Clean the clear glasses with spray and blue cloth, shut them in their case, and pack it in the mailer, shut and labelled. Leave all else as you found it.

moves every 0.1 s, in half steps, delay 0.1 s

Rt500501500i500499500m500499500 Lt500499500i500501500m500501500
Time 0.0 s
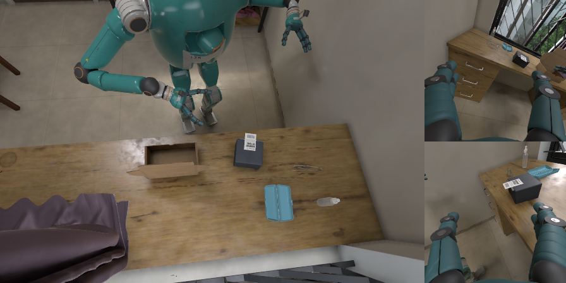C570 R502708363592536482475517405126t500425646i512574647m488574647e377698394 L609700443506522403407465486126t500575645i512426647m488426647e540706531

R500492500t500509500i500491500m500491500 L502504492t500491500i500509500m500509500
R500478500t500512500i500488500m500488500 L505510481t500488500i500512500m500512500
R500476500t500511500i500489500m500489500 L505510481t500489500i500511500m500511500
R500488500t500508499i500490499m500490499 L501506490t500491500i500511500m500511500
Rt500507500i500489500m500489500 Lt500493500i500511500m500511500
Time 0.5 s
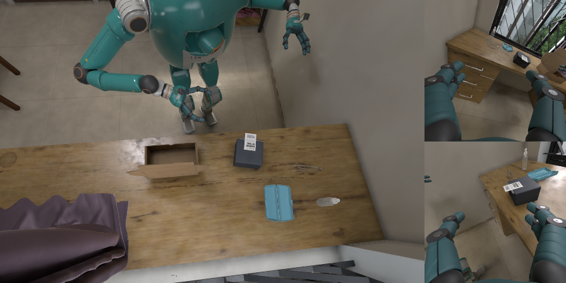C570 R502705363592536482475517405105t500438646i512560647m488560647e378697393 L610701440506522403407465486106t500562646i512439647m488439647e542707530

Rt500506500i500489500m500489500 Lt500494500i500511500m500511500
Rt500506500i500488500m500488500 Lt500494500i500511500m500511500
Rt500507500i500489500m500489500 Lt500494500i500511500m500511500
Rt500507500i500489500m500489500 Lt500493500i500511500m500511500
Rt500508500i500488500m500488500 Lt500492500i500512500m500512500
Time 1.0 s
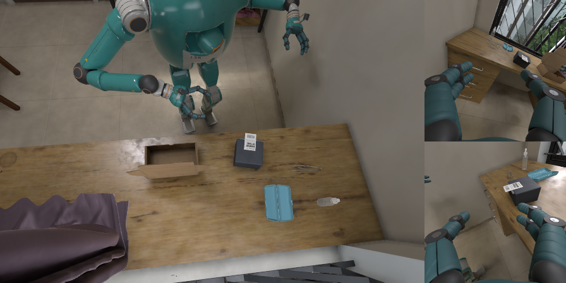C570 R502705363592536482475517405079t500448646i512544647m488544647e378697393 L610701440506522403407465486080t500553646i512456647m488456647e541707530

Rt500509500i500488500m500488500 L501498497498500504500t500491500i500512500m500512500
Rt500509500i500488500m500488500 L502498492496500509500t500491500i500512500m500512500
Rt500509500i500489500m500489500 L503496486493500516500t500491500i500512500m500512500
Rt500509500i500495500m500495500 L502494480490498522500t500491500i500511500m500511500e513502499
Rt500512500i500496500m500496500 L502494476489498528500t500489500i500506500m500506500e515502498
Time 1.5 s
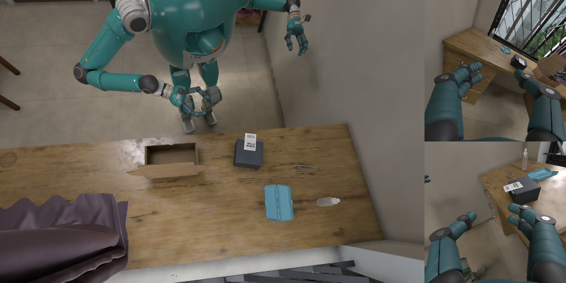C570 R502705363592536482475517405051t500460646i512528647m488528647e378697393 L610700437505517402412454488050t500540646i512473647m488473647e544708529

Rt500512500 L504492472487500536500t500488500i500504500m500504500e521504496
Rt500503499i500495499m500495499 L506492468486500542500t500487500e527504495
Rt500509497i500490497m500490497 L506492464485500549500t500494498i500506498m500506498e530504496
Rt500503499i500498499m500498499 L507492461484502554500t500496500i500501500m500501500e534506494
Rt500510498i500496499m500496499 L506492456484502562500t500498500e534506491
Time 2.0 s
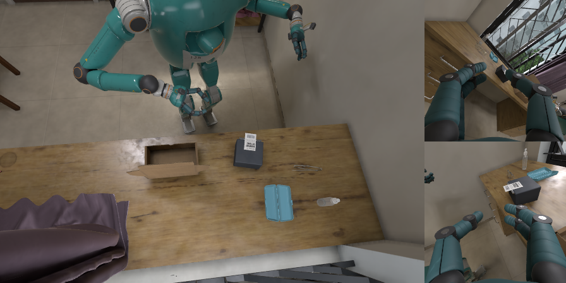C570 R502705363592536482475517405031t500473644i512521645m488521645e378697393 L611698428499504400440420497030t500526645i512479646m488479646e552709528

Rt500500501i500505501m500505501 L507494454485504568500e536506490
Ri500504501m500504501 L508496451486506574500i500499500m500499500e540504489
L509500450489506577500e543502490
L509504450489506582500e544502487
L510510447492508587500e544502485
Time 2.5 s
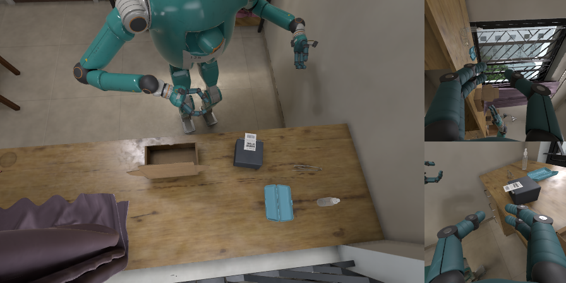C570 R502705363592536482475517405035t500473645i512525646m488525646e378697393 L613697414496489401508401510030t500525646i512477647m488477647e563710525

L512514446496510589500
L511520444498510593500
L511528444502510595500
L510534447506508595500
L511542449508508594500
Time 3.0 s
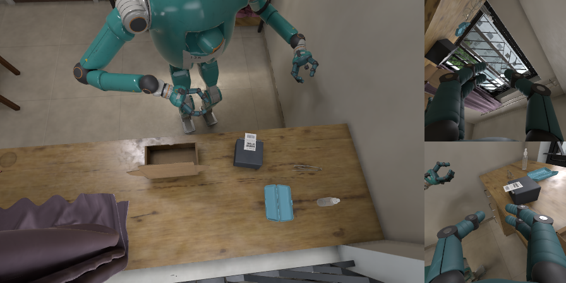C570 R502705363592536482475517405035t500473645i512525646m488525646e378697393 L617703399498486401582444507030t500525646i512477647m488477647e577709520

L510548452509506595500e545494477
L510552454512504593500e542492477
L508558460515500589500
L509564464515498587500
L510568470519494585500
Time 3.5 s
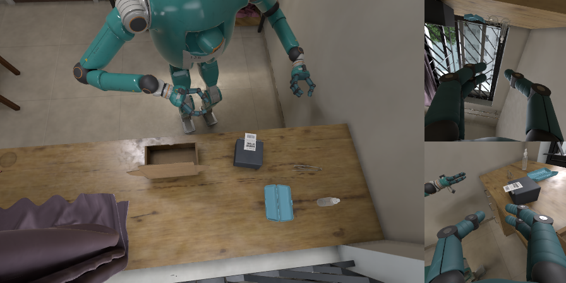C570 R502705363592536482475517405035t500473645i512525646m488525646e378697393 L619719387503498400596528502030t500525646i512477647m488477647e589707513

L513568476520492579500e542482481
L512568481520488575500
L513570487519484570500
L514566496518484564500
L514562501518482560500
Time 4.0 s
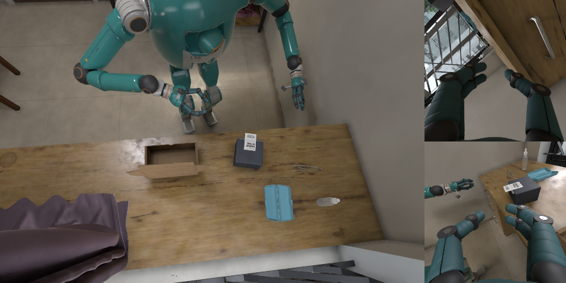C570 R502705363592536482475517405035t500473645i512525646m488525646e378697393 L623739382509520402555581521030t500525646i512477647m488477647e599702508

L516558504518480552500
L517554508516480546500
L516548511515480540500
L516544511514480534500
L516536511511482529500
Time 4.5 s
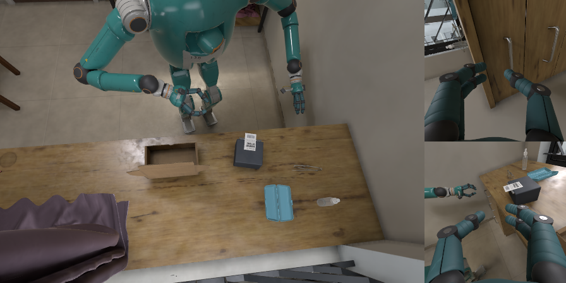C570 R502705363592536482475517405035t500473645i512525646m488525646e378697393 L628754385514539409510591540030t500525646i512477647m488477647e605698504

L513528511507486524500e514488492
L511524510508488516500e515486493
L508518509506490513500
L504510507504494510500
L503502501
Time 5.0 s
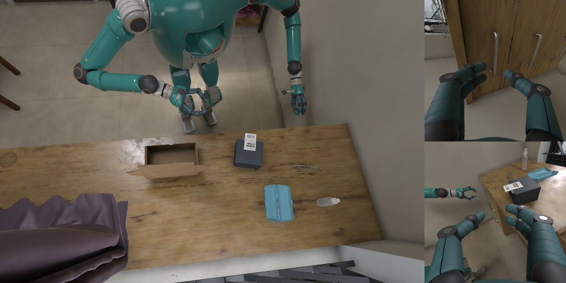C570 R502705363592536482475517405035t500473645i512525646m488525646e378697393 L630760388517547413491588546030t500525646i512477647m488477647e608696503

hold
L500502500
hold
hold
L505514474
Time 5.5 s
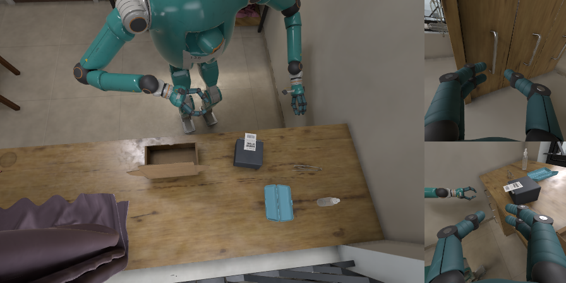C570 R502705363592536482475517405035t500473645i512525646m488525646e378697393 L630760387517547413491588546030t500525646i512477647m488477647e608696502

L510528447500498500500
L515534432
L515536432
L514532438
L510528447
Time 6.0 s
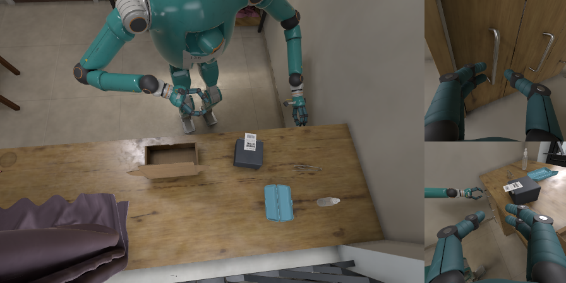C570 R502705363592536482475517405035t500473645i512525646m488525646e378697393 L634769371517547413491588546030t500525646i512477647m488477647e609704485

L508522460
L506518471
L504510484
hold
hold
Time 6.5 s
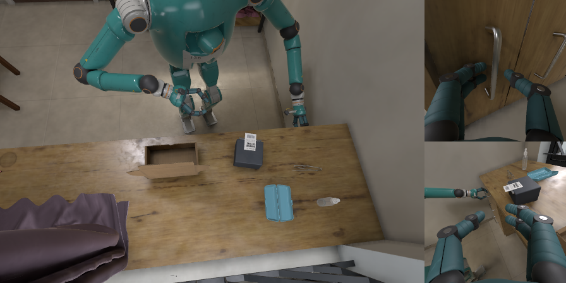C570 R502705363592536482475517405035t500473645i512525646m488525646e378697393 L635773363517547413491588546030t500525646i512477647m488477647e608706476

Lt500495500i500504500m500504500
Lt500494500i500505500m500505500
Lt500494500
Lt500494500i500505500m500505500
Lt500494500i500505500m500505500
Lt500494500i500505500m500505500
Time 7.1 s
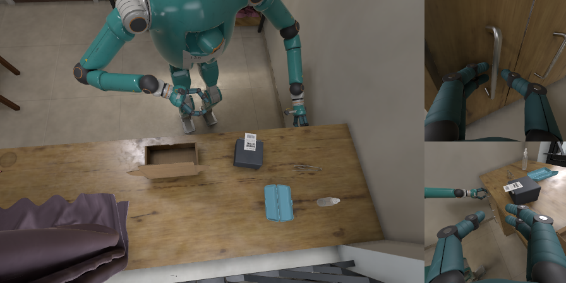C570 R502705363592536482475517405035t500473645i512525646m488525646e378697393 L635773364517547413491588546017t500517646i512483647m488483647e608706476

Lt500494500i500505500m500505500
Lt500494500i500505500m500505500
Lt500494500i500505500m500505500
Lt500494500i500505500m500505500
Li500505500m500505500
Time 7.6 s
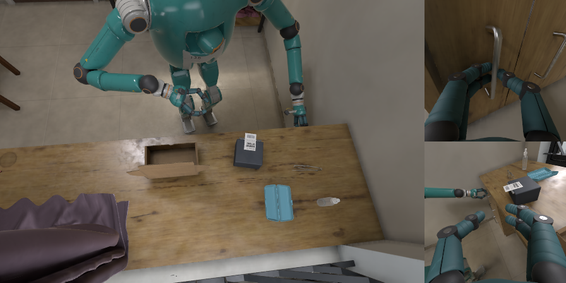C570 R502705363592536482475517405035t500473645i512525646m488525646e378697393 L635773364517547413491588546002t500509646i512490647m488489647e608706476

Lt500499500i500505500m500501500
Lt500494497i500503498m500504498
Lt500484491i500509495m500512494
Lt500476485i500515491m500519490
Lt500475484i500517491m500520490
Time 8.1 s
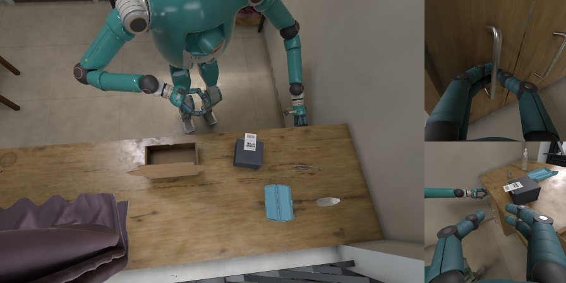C570 R502705362592536482475517405035t500473645i512525646m488525646e378697393 L635773363517547413491588546000t500504645i512495645m488493646e608707476

hold
Lt500479487
Lt500479487i500514493
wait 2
L497494523
L496494543
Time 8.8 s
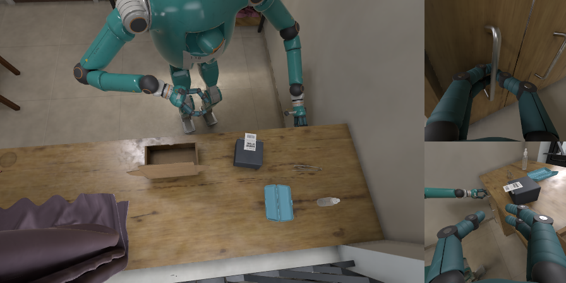C570 R502705362592536482475517405035t500473645i512525646m488525646e378697393 L635773363517547413491588546000t500503644i512496645m488494646e608707476

L493494565
L492494582t500478486i500516492
L490494588
L490494588
L489494589
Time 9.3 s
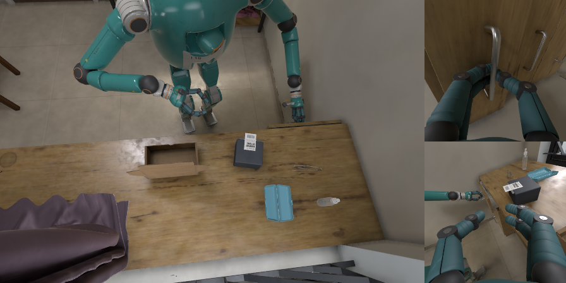C570 R502705362592536482475517405035t500473645i512525646m488525646e378697393 L634774380517547413491588546000t500503644i512496645m488494646e605706491

L490494591
L490494591
L489494589500500500500
L489494589
L488494587
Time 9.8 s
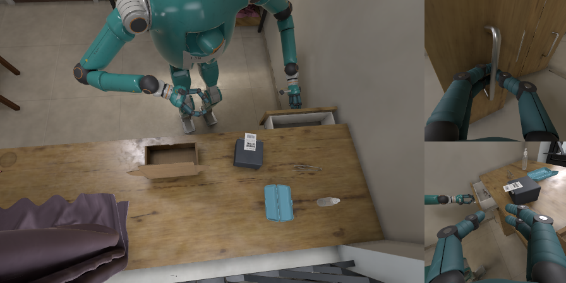C570 R502705362592536482475517405035t500473645i512525646m488525646e378697393 L632773400517547413491588546000t500503644i512496645m488494646e599702508

L488494584
L488494580
L490494572
L492494559
L493494539
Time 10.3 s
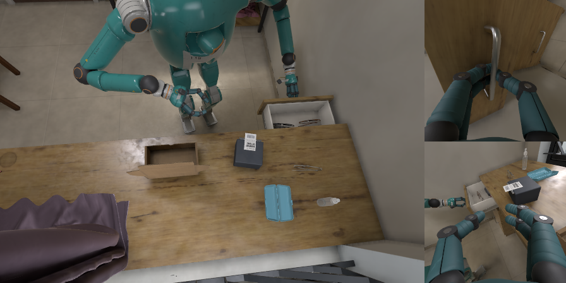C570 R502705362592536482475517405035t500473645i512525646m488525646e378697393 L630773415517547413491588546000t500503644i512496645m488494646e594699519

L494494525
hold
hold
hold
L493494530
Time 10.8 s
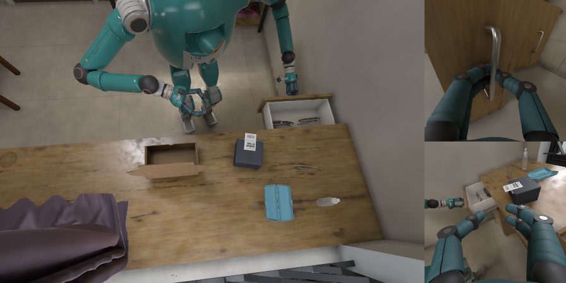C570 R502705362592536482475517405035t500473645i512525646m488525646e378697393 L630773416517547413491588546000t500503644i512496645m488494646e593699519

L493494546
L490494560
L488494566
L490494567
L490494567
